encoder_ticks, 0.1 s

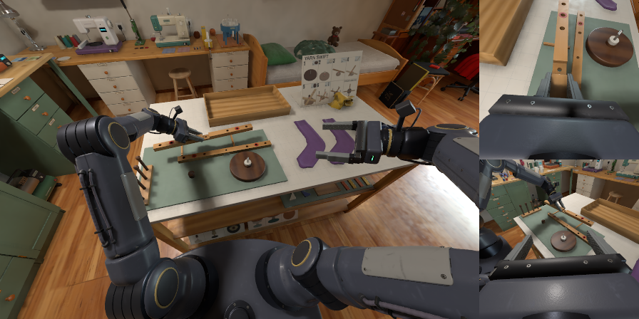R joints 39 -11 -2 109 53 88 66, 352 -272 315, 49 80 -35, 86 -50 5, 110. L joints -2 48 -17 69 48 66 72, 625 135 100, 18 -74 -65, -97 -24 0, 30. Torso joints 426. Base. Camera 48 -7 634, 62 -5 -78, -8 -100 0
2495,1918,2027,3293,2647,3050,2793,110,2028,2591,1851,2832,2590,2804,2862,30,426,0,0,2048

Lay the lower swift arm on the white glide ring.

2495,1918,2027,3293,2647,3049,2793,110,1966,2526,1863,2959,2607,2715,2871,0,426,0,0,2048
